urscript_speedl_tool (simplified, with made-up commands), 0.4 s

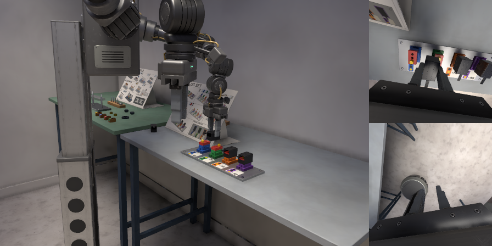R -8 162 668, -1 100 1, -28 0 -96, 28. L 135 391 1302, -1 100 0, 57 1 -82, 32. Base. Camera 503, 1 26 97, 100 -2 0

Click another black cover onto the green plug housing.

right: speedl(in_tool([0.000, 0.000, 0.000, 0.00, 0.00, 0.00]), a=5)
right: rq_move(189)
left: speedl(in_tool([0.001, 0.044, 0.020, 0.00, -0.01, -0.11]), a=5)
left: rq_move(255)
set_base([0.000, 0.000, 0.000])
